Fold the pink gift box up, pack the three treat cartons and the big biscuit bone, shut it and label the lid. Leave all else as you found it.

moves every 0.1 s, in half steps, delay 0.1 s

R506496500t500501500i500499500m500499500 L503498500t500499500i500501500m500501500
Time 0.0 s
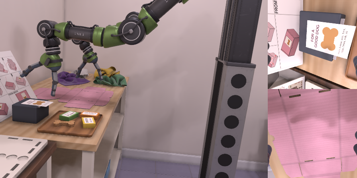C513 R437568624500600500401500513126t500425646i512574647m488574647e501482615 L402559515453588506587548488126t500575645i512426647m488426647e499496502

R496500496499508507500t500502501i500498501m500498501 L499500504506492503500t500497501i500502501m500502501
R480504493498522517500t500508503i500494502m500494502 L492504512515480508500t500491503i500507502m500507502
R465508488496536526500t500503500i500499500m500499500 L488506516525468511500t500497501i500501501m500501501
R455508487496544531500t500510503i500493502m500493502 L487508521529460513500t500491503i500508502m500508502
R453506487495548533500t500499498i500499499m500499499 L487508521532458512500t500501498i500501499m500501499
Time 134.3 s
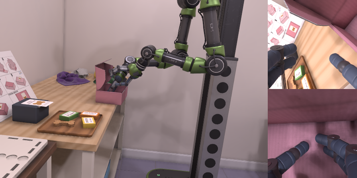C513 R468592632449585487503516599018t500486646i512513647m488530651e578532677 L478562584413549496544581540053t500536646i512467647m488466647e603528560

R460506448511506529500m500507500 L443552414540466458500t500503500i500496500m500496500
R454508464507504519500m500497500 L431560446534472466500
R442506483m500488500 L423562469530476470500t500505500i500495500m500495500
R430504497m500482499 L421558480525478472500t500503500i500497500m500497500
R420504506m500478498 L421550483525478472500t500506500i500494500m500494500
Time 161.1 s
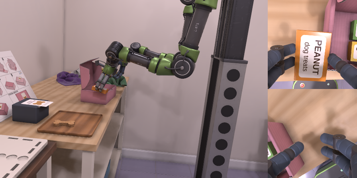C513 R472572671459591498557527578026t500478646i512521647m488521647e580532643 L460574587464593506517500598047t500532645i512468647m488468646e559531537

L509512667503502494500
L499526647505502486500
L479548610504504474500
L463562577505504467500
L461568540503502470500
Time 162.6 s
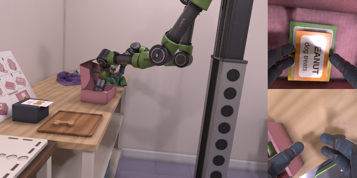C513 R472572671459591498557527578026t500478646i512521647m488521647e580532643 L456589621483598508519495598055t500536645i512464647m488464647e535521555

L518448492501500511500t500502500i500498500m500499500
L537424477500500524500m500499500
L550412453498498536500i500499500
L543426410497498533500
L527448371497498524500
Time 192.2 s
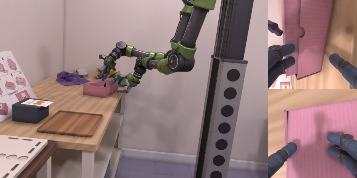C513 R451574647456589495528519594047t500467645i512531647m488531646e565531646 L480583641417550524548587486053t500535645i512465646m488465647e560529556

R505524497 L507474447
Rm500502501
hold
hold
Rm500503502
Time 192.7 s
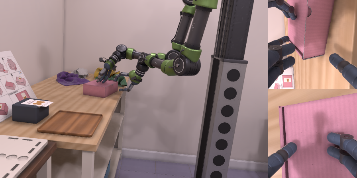C513 R452577647455589496528519594047t500467645i512531647m488530646e566531646 L482578632417550524548587486053t500535645i512465646m488465647e565531547

Rm500504502
L501498499
R503494500t500501500 L495496485i500501500m500501500
R505470507499502499500m500505502 L482494463500498500500
R507458534500506494500t500502500i500498500m500501501 L466490427501496499500t500498500i500502500m500502500
R508456575502510489500t500508499i500494499m500493499 L449486392501494499500t500494499i500504499m500505499
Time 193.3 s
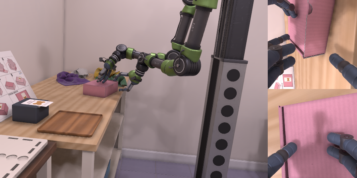C513 R452577647456590496528519594047t500467645i512531647m488532647e566531646 L481578630417550524548587486053t500535645i512466646m488466647e565531546

R512466610503512481500t500514497i500488498m500487497 L437482363501494499500t500498500i500501500m500502500
R513476630506514476500t500502500i500497500m500497500 L429480345500492500500t500495499i500504499m500505499
R514482639507514474500t500500501m500499500 L423480337500492500500t500501500i500501500m500500501
R515486642507514474500t500504500i500497500m500496500 L422480333499490499500m500499500
R514488634506514476500t500502500i500497500m500497500 L420480331499490499500t500501501i500500501m500499500
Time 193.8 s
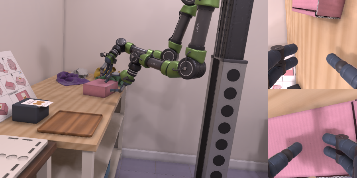C513 R454570667466594500537513592033t500474645i512525646m488525646e559530651 L469575605417551521550586489044t500531645i512469646m488470646e569532536

R513488617506514478500t500505499i500495499m500496499 L422480330499490499500
R512490586506510484500t500512496i500489497m500490497 L422480330499490499500t500499500m500502500
R508492551504506490500t500502500i500499500m500498500 L422478330500490500500t500494499i500505499m500506499
Rt500507498i500495499m500494499 L422478330500490500500t500498500i500502500m500501500
Rt500493503i500505502m500504502 L420480329499490499500t500493499i500506499m500505499
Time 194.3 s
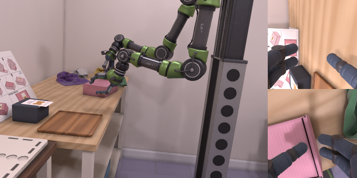C513 R456569689479598506545505589015t500485643i512517645m488517644e551526659 L452571572416552516552585491043t500531645i512470647m488471646e571532534

L420482329499490499500t500499500i500501500m500501500
L420484329t500501500m500500501
L423490331499492499500
L426496334
L434500349
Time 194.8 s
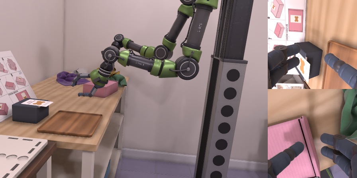C513 R456568690480598506546504589025t500478645i512521646m488520646e550526660 L436568539416553512553585494038t500528645i512473646m488472647e560531533

L447502374
L463502410499498501500
L480500447
hold
hold
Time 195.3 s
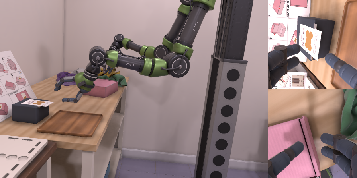C513 R456568689480598506546504589026t500478646i512521646m488521646e551526660 L425569516416553510553585494039t500529645i512473646m488472647e548529528

hold
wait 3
L501500501
hold
hold
L496518502502500515500t500499500i500501500m500502499
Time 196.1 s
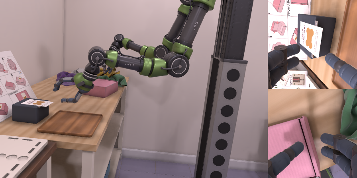C513 R456568689480598506546504589026t500478646i512521646m488521646e551526660 L425569515416553510553585494039t500529645i512473646m488472647e548529527

L489536501504500528500t500493498i500505499m500507498
L483552501505502542500t500496501i500504501m500505500
L479556500505500548500t500497501i500504501m500504501
L473554500505500545500t500498501i500503501m500503501
L465544500505500539500t500497499i500502499m500502499
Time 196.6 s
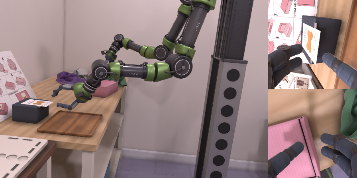C513 R457568689480598506546504589026t500478646i512521646m488521646e551526660 L421576516407534512534594496030t500525645i512477647m488477647e551530528

L455530502503500530500t500488496i500509497m500509497
L449518503501498520500t500496500i500505500m500505500
L462508503t500498501m500503501
L477502501t500500502i500502501m500502501
Lt500497501i500504500m500504500
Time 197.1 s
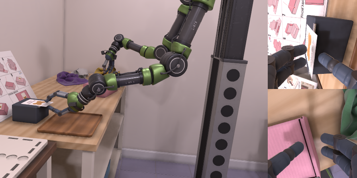C513 R456569689480598506546504589026t500478646i512521646m488521646e550526660 L413581517402518512518598498018t500518645i512483646m488483646e546528527

Lt500496500i500504500m500505500
Lt500496500i500504500m500504500
Lt500495500i500504500m500504500
Li500504500m500505500
Lt500496500i500504500
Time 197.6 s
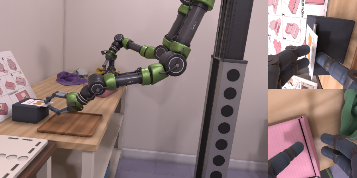C513 R457568689480598506546504589026t500478646i512521646m488521646e551526660 L412581517402517512517598498007t500513645i512489646m488489646e544528527

Lt500495500i500504500m500505500
Lt500495500i500504500m500505500
Lt500495500i500504500
Lt500493497i500505498m500506497
Lt500484491i500512494m500513493
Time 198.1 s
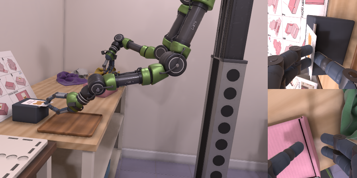C513 R457568689480598506546504589026t500478646i512521646m488521646e551526660 L412581517402517512517598498000t500508646i512492647m488493648e544528527

Lt500476484i500519489m500520488
hold
L506496500t500477486i500519490m500521489
R503498500 L515478498
L530456497m500520490
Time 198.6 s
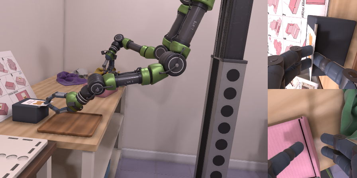C513 R456568690480598506546504589026t500478646i512521646m488521646e551526660 L412581517402517512517599498000t500506644i512494646m488494646e544528527

L554434494
L571420499
L580428534500502500500
L579442579501504501500
L571464628501506501500
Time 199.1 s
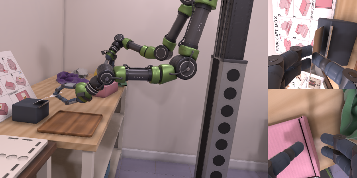C513 R457568689480598506546504589026t500478646i512521646m488521646e551526660 L423569518402518512518598498000t500505644i512494646m488494646e556531529

L559478658500508503500
L553488674499508501500
L551492680499508501500
L549494681500508500500
L551494683501508501500
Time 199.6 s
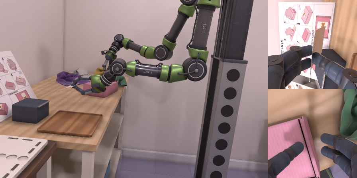C513 R457569690480598506546504589026t500478646i512521646m488521646e550526660 L434565550403518516518598497000t500505644i512494646m488494646e571532533

L549494681501510501500
L551496683501510501500
L548496683500510500500
L549494684500508500500
L548494683500508500500
